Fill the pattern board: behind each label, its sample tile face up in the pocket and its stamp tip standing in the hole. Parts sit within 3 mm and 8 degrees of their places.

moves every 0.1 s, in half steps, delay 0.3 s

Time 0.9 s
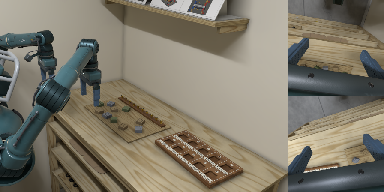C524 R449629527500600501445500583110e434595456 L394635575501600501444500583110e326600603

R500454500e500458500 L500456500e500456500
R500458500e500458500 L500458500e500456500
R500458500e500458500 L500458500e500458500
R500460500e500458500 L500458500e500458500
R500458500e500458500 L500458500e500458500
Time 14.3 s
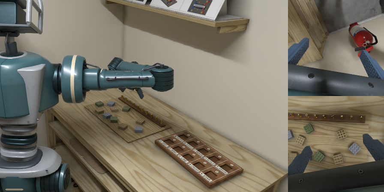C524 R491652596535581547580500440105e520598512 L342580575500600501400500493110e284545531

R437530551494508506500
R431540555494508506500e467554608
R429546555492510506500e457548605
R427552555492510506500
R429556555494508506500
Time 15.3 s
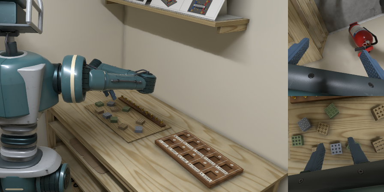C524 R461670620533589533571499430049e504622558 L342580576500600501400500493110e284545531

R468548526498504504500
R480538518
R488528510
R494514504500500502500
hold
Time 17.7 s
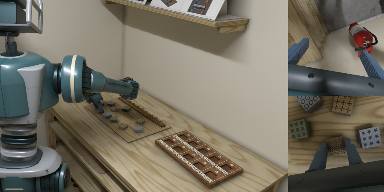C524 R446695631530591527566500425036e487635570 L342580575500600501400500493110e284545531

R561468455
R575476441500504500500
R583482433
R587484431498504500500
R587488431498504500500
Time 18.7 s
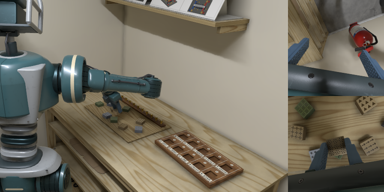C524 R475683608531591526563501423036e513620543 L342580576500600501400500493110e284545531

R589498429500504500500
R589500429500504500500e501428412
R589500431498504500500
R589502431500506500500
R589506429
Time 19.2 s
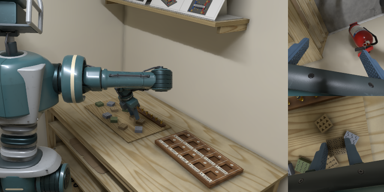C524 R499682589532591525560500420036e520601519 L342580575500600501400500493110e284545531

R587506431500504500500
R585508433500504500500
R581512437500504500500
R569516447
R555518457500504498500
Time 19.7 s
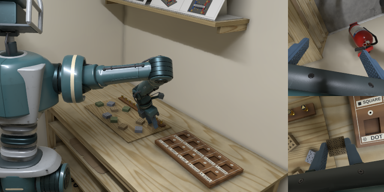C524 R522683571533591524558500418036e516585501 L342580575500600501400500493110e284545531

R536520470
R522520482
R510512494
R504506498
hold
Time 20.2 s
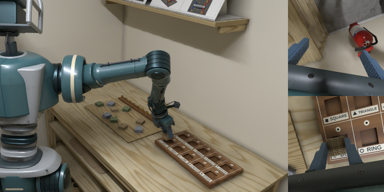C524 R538687558534591523555500417036e514580496 L342580575500600501400500493110e284545531

hold
R498502500
R498506500
R498510500
R500510500
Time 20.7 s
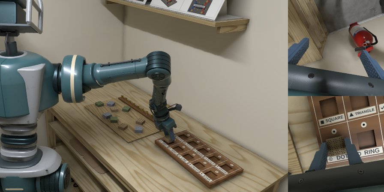C524 R539689557534591523555500416036e514581497 L342580575500600501400500493110e284545531

R500510500
R500510500
R500510500
R500510500
hold
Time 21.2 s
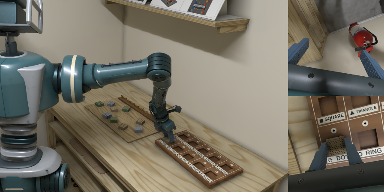C524 R539691557534591523555500416036e515582497 L342580575500600501400500493110e284545531

hold
hold
R500500500500500502511
hold
hold
hold
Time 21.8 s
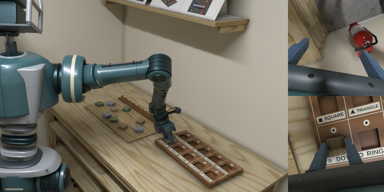C524 R539693557534591523555500417036e515584498 L342580575500600501400500493110e284545531

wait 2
R500486500
R496472504
R482462518500498500500
R464462536
R445468555500498500500
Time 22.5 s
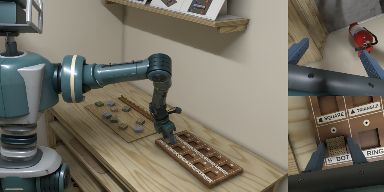C524 R539692557534591523555500417047e515583498 L342580576500600501400500493110e284545531

R431476571500498500503
R421484579500496500500
R419488581
R419490583500496500500
R419492583
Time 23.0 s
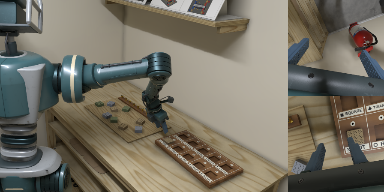C524 R528683568533591523556500417050e515583499 L342580575500600501400500493110e284545531

R419496583500496500500
R419498583
R419498583500496498500
R417498583
R417502583500496500500
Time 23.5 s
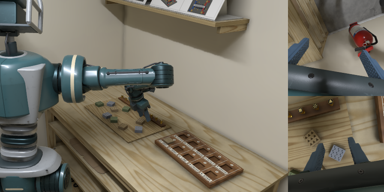C524 R507681589532592524559500419050e520598515 L342580575500600501400500493110e284545531

R419502583
R419504583502496500500e455554595
R417504583
R419506581502496500500
R417508581500496500500
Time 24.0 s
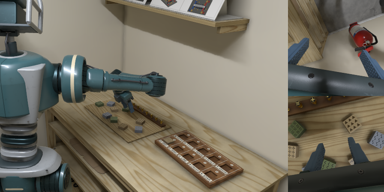C524 R486681611532592524561500421050e514617540 L342580575500600501400500493110e284545531

R419508583
R417510583500496500500
R421512579
R425514575502496500500
R435518565
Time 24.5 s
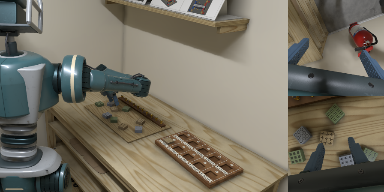C524 R464682632531592525563500422050e498628563 L342580575500600501400500493110e284545531

R447518553
R466520538502498500500
R480518524
R492512510
hold
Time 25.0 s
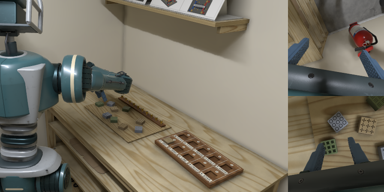C524 R446686650531592526565499424050e477632578 L342580576500600501400500493110e284545531

R500502500
hold
R500502500
R500512500
R500524498
R500528498
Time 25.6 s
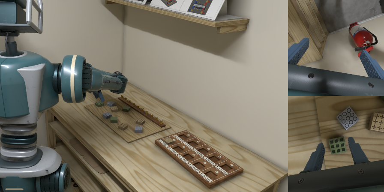C524 R443689653531591527565500424050e473633580 L342580575500600501400500493110e284545531

R500522498500500500469
R500514500
R500508500
hold
R500502500
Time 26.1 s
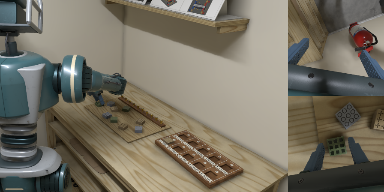C524 R443694653531591527565500424048e472635579 L342580576500600501400500493110e284545531

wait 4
R500488500
R502474498
R518462488
R538464472
R563470457500502500500
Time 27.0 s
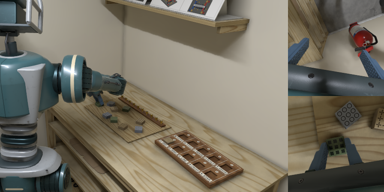C524 R443694653531591527566500424036e472635579 L342580575500600501400500493110e284545531

R577478445498504500500
R587482437
R589484435498502500500
R593488433500504500500e583468429
R591490433
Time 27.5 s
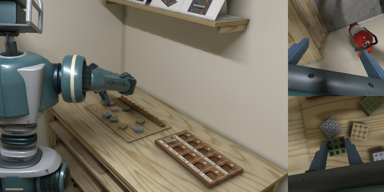C524 R454686645531591527565500424036e486631573 L342580576500600501400500493110e284545531

R591494433498504500500
R591496435
R593494435500504500500
R591494435
R591498433500504500500
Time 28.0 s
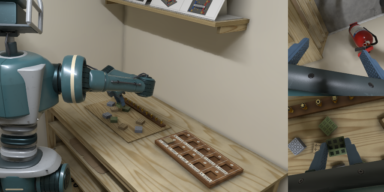C524 R478683628532591526563500422036e506624554 L342580575500600501400500493110e284545531

R591500433
R591500435498502500500
R591500435498504500500
R591500433
R591502433500504500500
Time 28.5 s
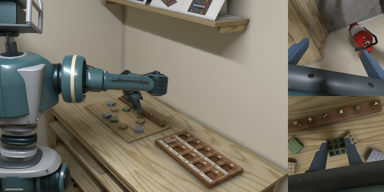C524 R502682611532591525560500420036e518612532 L342580575500600501400500493110e284545531

R593504433
R593504433500502500500
R591506435500502500500e493460452
R591508435500504500500e492470460
R587512439500504500500
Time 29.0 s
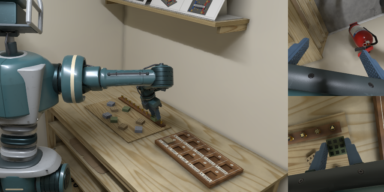C524 R526682593533591524558500419036e519597515 L342580575500600501400500493110e284545531

R583514441
R569518449500502500500
R557516459
R538520472
R522520484498502498500
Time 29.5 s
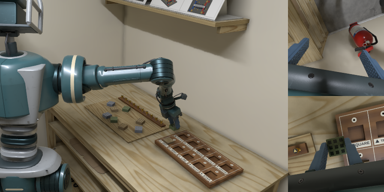C524 R549685577533591523556500417036e518589506 L342580575500600501400500493110e284545531

R508514494
R502504498500500500500
hold
hold
R500502500
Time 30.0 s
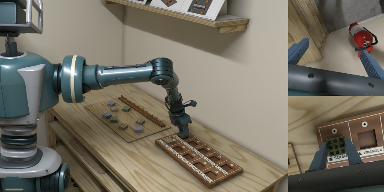C524 R558689570534591522555499417036e518589506 L342580576500600501400500493110e284545531

R500504500
R500506500
R500504500
R500506500
R500510500
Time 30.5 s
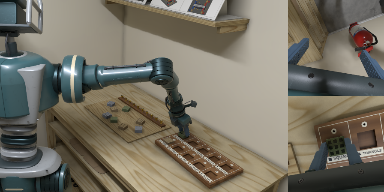C524 R558690570534591523555500417036e518589506 L342580576500600501400500493110e284545531

R500512500
R500510500
hold
hold
hold
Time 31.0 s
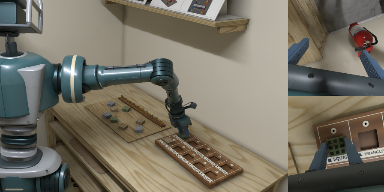C524 R558692570534591523556500417036e518590507 L342580575500600501400500493110e284545531

R500500500500500500511
hold
hold
hold
hold
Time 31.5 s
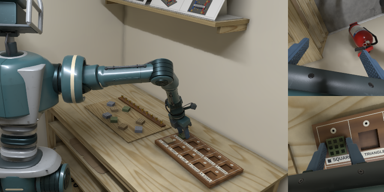C524 R558693570534591523555500417047e518590507 L342580575500600501400500493110e284545531

hold
R500488500
R496474502
R478464506500498502500
R458466511498494502500
R434472519498488502500
R416480523498486504503
R402486525496484506500
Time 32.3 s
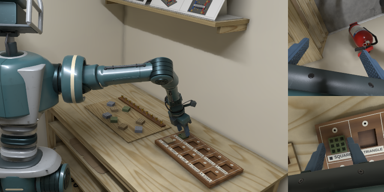C524 R557688570533592523556500417047e518588505 L342580575500600501400500493110e284545531

R398490527496482506500e502508500
R394496529496482506500
R394500529496482504500
R394502529496482504500
R396504529496482504500
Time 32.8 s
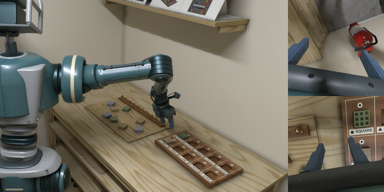C524 R535683576527593524566500425050e517586503 L342580575500600501400500493110e284545531

R396506529494482506500
R396508527494482506500
R402510527496484504500
R408514525496484502500
R422516521496486502500
